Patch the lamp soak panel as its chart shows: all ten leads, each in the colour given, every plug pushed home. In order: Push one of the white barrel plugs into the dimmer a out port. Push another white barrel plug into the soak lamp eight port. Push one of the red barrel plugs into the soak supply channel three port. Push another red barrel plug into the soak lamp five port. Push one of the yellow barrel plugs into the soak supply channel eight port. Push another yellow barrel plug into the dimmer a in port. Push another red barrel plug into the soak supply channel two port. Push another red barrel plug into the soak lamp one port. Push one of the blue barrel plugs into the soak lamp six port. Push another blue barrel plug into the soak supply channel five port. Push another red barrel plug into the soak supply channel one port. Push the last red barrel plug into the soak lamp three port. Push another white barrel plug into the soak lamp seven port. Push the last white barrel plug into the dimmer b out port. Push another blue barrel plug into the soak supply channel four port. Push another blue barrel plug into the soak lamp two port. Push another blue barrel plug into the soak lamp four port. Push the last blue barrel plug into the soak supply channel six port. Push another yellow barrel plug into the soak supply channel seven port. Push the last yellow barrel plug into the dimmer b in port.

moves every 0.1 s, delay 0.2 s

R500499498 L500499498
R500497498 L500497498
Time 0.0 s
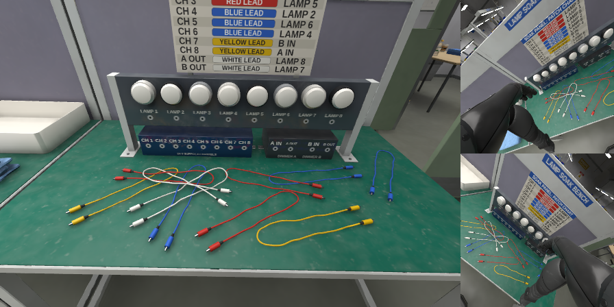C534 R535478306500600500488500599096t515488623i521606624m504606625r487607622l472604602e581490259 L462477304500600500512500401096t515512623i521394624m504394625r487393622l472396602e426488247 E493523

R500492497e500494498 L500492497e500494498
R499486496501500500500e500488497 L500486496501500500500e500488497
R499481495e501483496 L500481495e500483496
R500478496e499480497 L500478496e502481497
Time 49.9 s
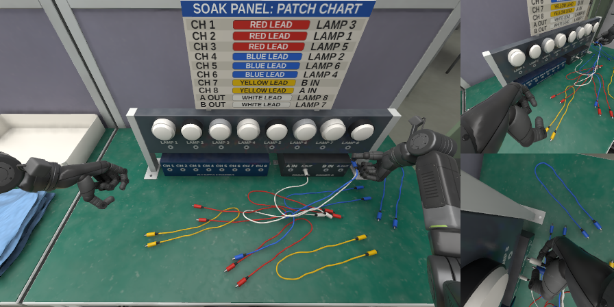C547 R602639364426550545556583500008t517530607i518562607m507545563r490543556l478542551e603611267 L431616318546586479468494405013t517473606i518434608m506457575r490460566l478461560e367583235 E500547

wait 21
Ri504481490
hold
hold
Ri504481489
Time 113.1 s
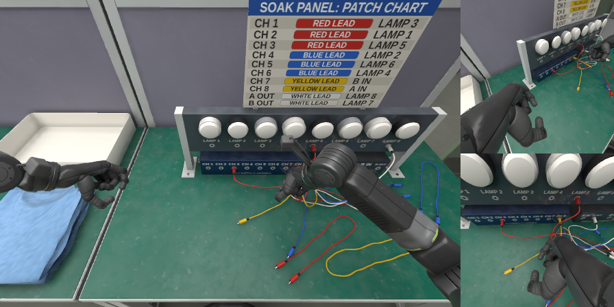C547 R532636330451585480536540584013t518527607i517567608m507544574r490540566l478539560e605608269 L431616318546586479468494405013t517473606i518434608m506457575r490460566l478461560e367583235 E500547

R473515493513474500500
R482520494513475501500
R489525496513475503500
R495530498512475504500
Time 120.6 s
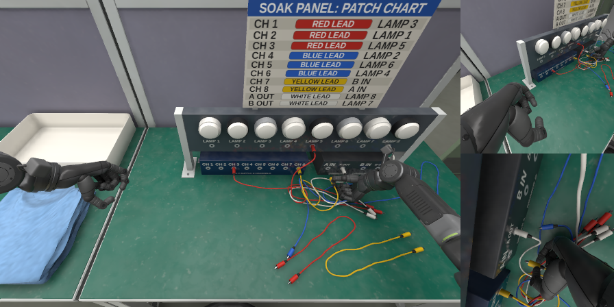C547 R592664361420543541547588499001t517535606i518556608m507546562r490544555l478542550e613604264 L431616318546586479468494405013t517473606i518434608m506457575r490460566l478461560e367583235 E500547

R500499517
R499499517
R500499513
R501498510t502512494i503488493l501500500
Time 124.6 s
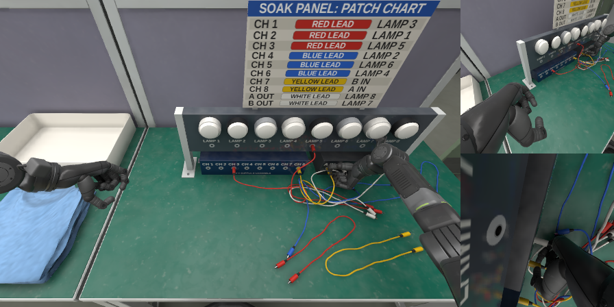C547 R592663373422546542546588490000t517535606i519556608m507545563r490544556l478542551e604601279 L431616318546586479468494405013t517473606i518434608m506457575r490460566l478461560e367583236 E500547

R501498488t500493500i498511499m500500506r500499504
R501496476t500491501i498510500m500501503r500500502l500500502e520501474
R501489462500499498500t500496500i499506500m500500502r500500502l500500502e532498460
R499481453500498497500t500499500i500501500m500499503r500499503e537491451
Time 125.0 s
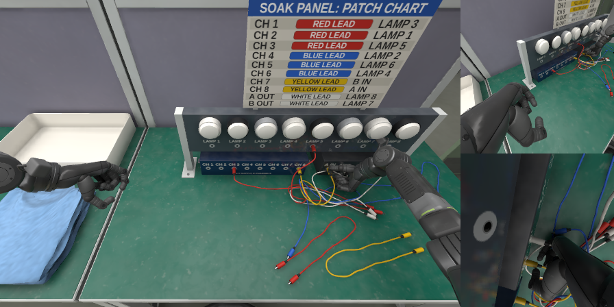C547 R593663369422546542547588490010t517530606i517565607m506544572r490541563l479540556e606602275 L431616318546586479468494405013t517473606i518434608m506457575r490460566l478461560e367583235 E500547

R489477448505493495500i500498501r500500502l500500502
R479476448511487494500r500500502
R471481449515481494500r500500501
R470485453516477496500l501500501
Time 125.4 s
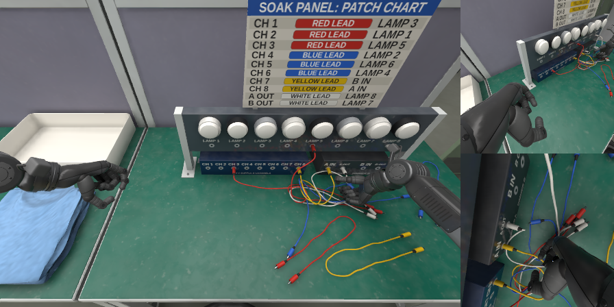C547 R591657353423549540551586494014t517527606i517568607m506544574r490540565l478539558e619599257 L431616318546586479468494405013t517473606i518434608m506457575r490460566l478461560e367583235 E500547

R472491458514475496500
R475494463512474496500
R478496468511474496500
R479497470511473496500
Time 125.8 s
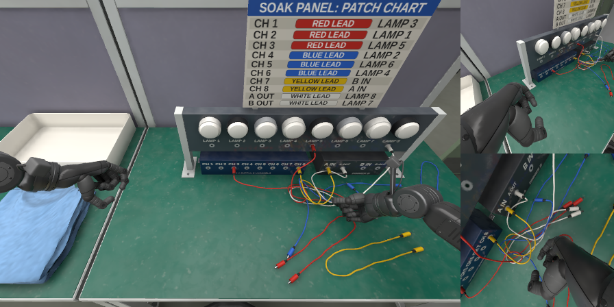C547 R578651331416549524554578531013t517527606i517567608m506543574r490540566l479539559e629589240 L431616318546586479468494405013t517473606i518434608m506457575r490460566l478461560e367583236 E500547

R481498472511473495500
R481499473511473495500
R482500475511474495500
R483500476511474495500
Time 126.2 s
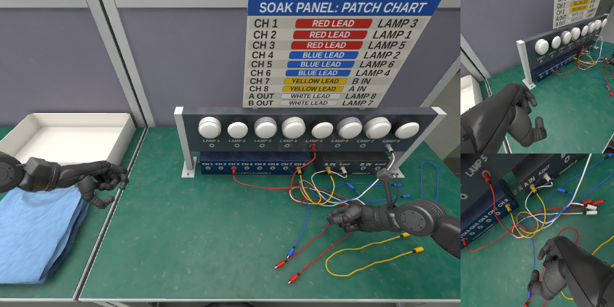C547 R570650319414552502543569558013t517527606i517567608m506543574r490540566l479539559e632583236 L431616318546586479468494405013t517473606i518434608m506457575r490460566l478461560e367583236 E500547

R483501476511474495500
R483501477511474495500
R484501478512474495500
R484501478513474494500
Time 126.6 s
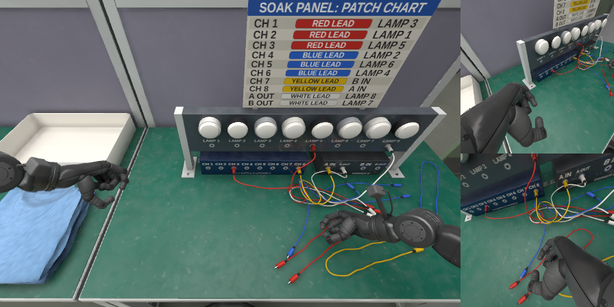C547 R563651307423560478519554582013t517527606i517567608m506543574r490540566l479539559e633580235 L431616318546586479468494405013t517473606i518434608m506457575r490460566l478461560e367583236 E500547

R485502479513475494500
R485502480514475494500
R485502481516476494500
R486503481516477494500
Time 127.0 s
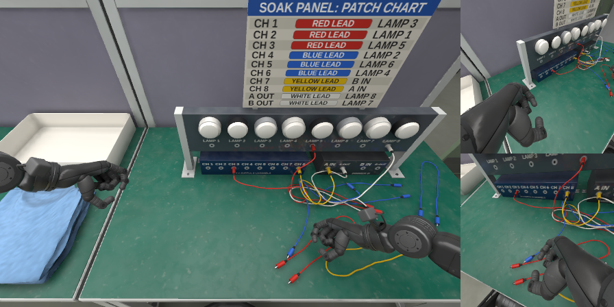C547 R557652298440572465490537592013t517527606i517567608m506543574r490540566l479539559e633579234 L431616318546586479468494405013t517473606i518434608m506457575r490460566l478461560e367583236 E500547

R486505481517478495500
R486508481517478496500
R486514480517479497500
R487519482517481498500
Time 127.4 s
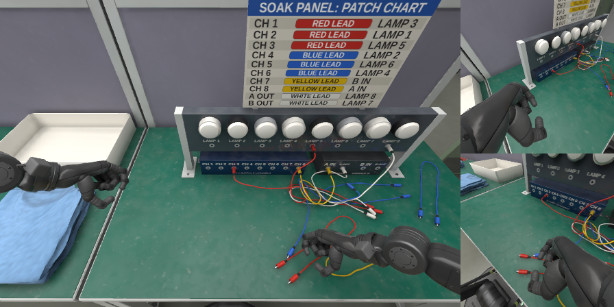C547 R552654290458584467462517591013t517527606i517567608m506543574r490540566l479539559e633580233 L431616318546586479468494405013t517473606i518434608m506457575r490460566l478461560e367583236 E500547

R490523487512486499500
R495522494506493500500
R499514498502497500500
hold
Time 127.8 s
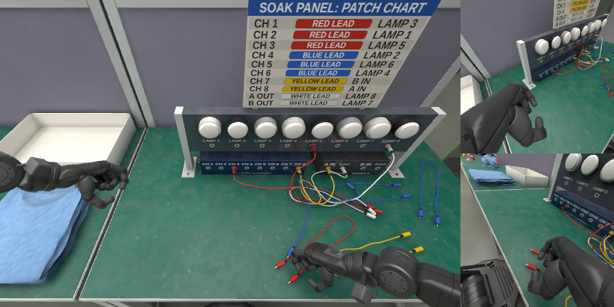C547 R548662284467591475442501581013t517527606i517567608m506543574r490540566l479539559e632584231 L431616318546586479468494405013t517473606i518434608m506457575r490460566l478461560e367583236 E500547

R500500501
hold
R500501502
R498508505500499500500
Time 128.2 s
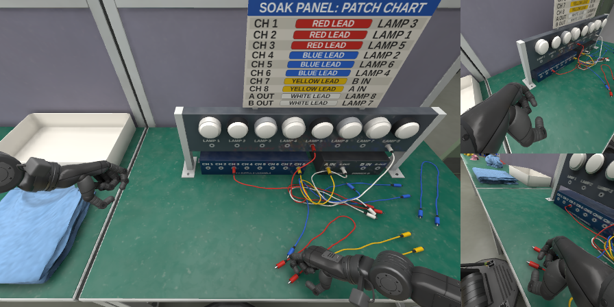C547 R547665283467591476440500580013t517527606i517567608m506543574r490540566l479539559e631586231 L431616318546586479468494405013t517473606i518434608m506457575r490460566l478461560e367583236 E500547

R496516507500498500500
R496519507500498500500
R497518505
R499514503
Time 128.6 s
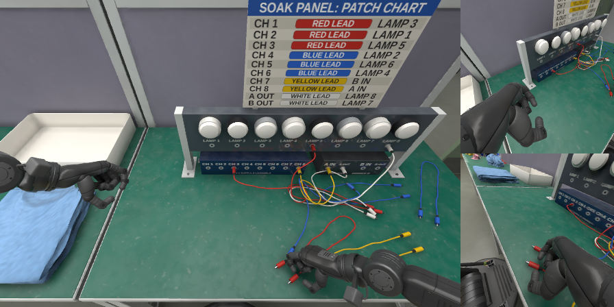C547 R546669285468591475439500579013t517527606i517567608m506543574r490540566l479539559e629590232 L431616318546586479468494405013t517473606i518434608m506457575r490460566l478461560e367583236 E500547

R499510501
hold
hold
R501503500
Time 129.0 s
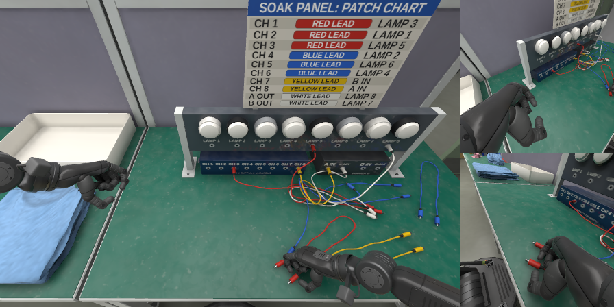C547 R546674286468591475439500579012t518527606i517566607m506543574r490540566l479539559e627595232 L431616318546586479468494405013t517473606i518434608m506457575r490460566l478461560e367583236 E500547

hold
Rt499500501
hold
Rt499502501i500498501
Rt499505501i500496501
Ri501495500
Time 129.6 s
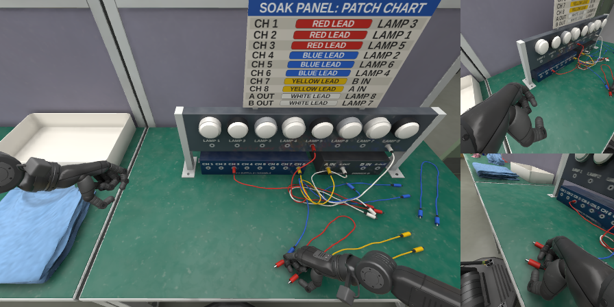C547 R546674286468591475439500579012t518528606i517566607m506543574r490540566l479539559e627595232 L431616318546586479468494405013t517473606i518434608m506457575r490460566l478461560e367583236 E500547

Ri501495500
Rt499502500i500495500
Ri500495500
R500503500t499502500i500495500
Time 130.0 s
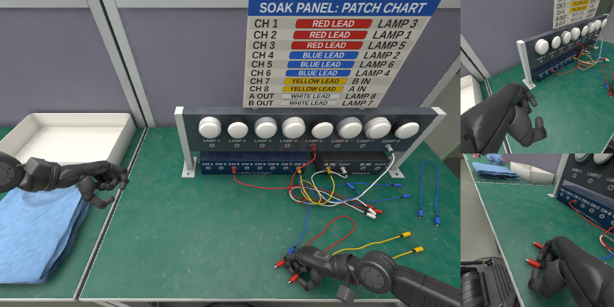C547 R546674286468591475439500579005t518532606i518561608m506543574r490540566l479539559e627595232 L431616318546586479468494405013t517473606i518434608m506457575r490460566l478461560e367583236 E500547

Rt499503501i500496501
Rt500503499i501498499m500500499
Rt501510495i502491494m500500497r500500497l500500498
Rt501517490i503485489
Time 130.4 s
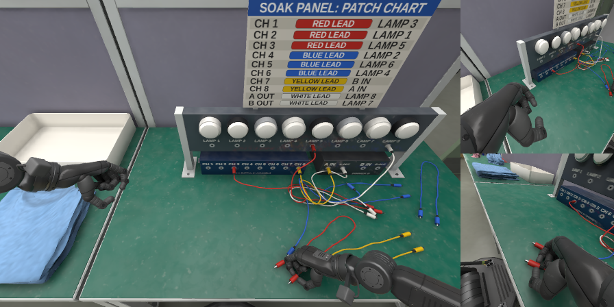C547 R546674286468591476439500579002t518533606i518557608m506543574r490540566l479539559e627595232 L431616318546586479468494405013t517473606i518434608m506457575r490460566l478461560e367583236 E500547

Rt501518490i503484489m500500497r500500497l501500497
R500501499t502519490i504482489m500500497r500500497
R500496500i503482489m500500497r500500497l501500498
R500490501499501500500m500500497r500500497l500500498
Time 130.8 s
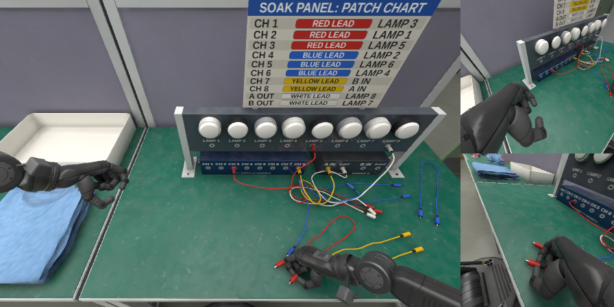C547 R546674286468591475439500579000t518535605i519556607m506544571r490540563l479539557e627595232 L431616318546586479468494405013t517473606i518434608m506457575r490460566l478461560e367583236 E500547

R498482505498504500500t502517490i504484489m500500497r500500497l500500498
R494477508496507500500t501512493i502487492m500500497l500500498
R488474514492513500500t501508496i502491495m500500497r500501497l500501498
R483474520488519501500m500500497l500501498
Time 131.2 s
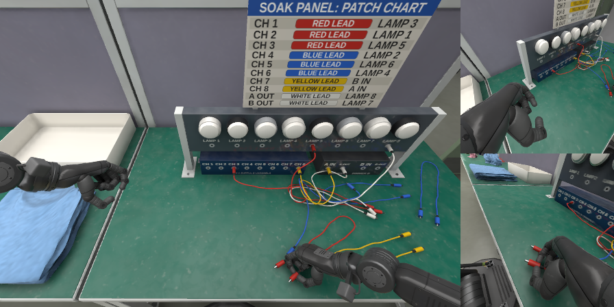C547 R545669287467591475442501581000t518535606i519556607m506544567r490540559l479540554e627594232 L431616318546586479468494405013t517473606i518434608m506457575r490460566l478461560e367583236 E500547

R481477525487524502500
R481482526487525502500t501511494i501489493m500501498r499501499l500501499
R481486525487525502500t501513493i501487492
R480488525487525503500t502515491i502485490r500501499l500501499
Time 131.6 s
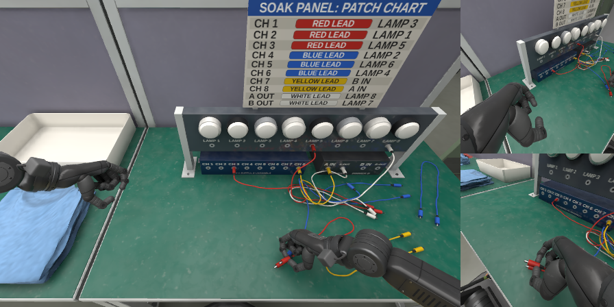C547 R538660295458586471466514593000t518535606i520556608m506544563r490541557l479541552e624600232 L431616318546586479468494405013t517473606i518434608m506457575r490460566l478461560e367583236 E500547

R480491525488526503500t502517490i503484489r500502499
R480492525488526503500t503519489i503482487
R479494524488525503500
R479495525488525504500
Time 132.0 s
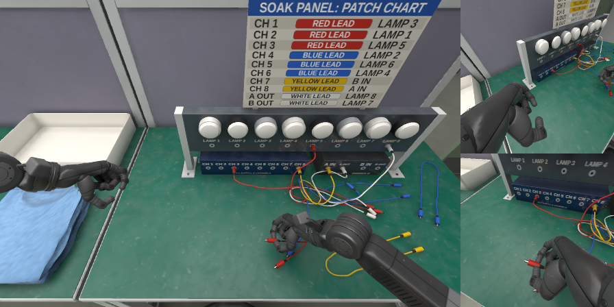C547 R529655305445579474499531595000t518535606i519556608m506545562r490542556l478542551e612614236 L431616318546586479468494405013t517473606i518434608m506457575r490460566l478461560e367583236 E500547

R479497526489525504500
R479498526489526504500
R479499526489526505500
R479499526489526506500t502517490i503484489
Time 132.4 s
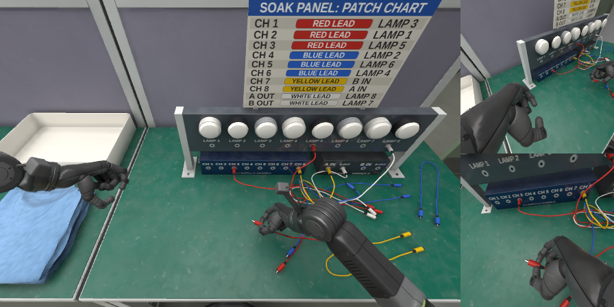C547 R520653316433572483529546584000t518535606i519556607m506545562r490543556l478542551e597625242 L431616318546586479468494405013t517473606i518434608m506457575r490460566l478461560e367583236 E500547

R479500526490525506500t503518489i504482487
R478501526489524507500e460507518
R477502527489524508500t503517491i504484489e469502522
R477503528490525508500t502512493i503487492m500501499r500501499e478497526
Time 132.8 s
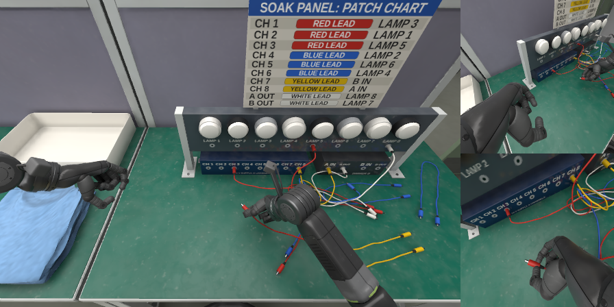C547 R512653325424565497549560563000t518535606i519556607m506545562r490543556l478542551e579631248 L431616318546586479468494405013t517473606i518434608m506457575r490460566l478461560e367583235 E500547

R477504528490525508500t502512494i503488493e482495527
R476505529490524510500t502514492i503486491e483493528
R475507532490524512500t502516491i503485490m500500501e483492528
R476510534491523512500t502518490i504483488e476493523
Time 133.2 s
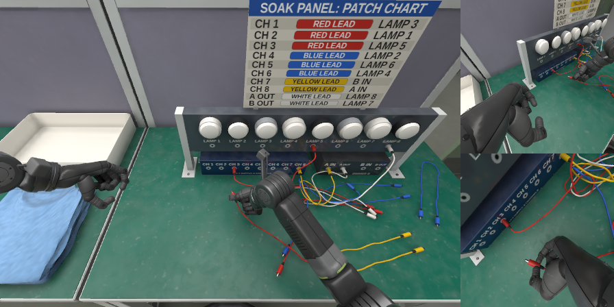C547 R501654339419556518559575530001t518535606i519556607m506546562r490544555l478542551e568631259 L431616318546586479468494405013t517473606i518434608m506457575r490460566l478461560e368583235 E500547

R479513535493520511500t502518489i504482487e471494517
R483516534496516510500e471494514
R490516529498510506500
R497514521499505503500
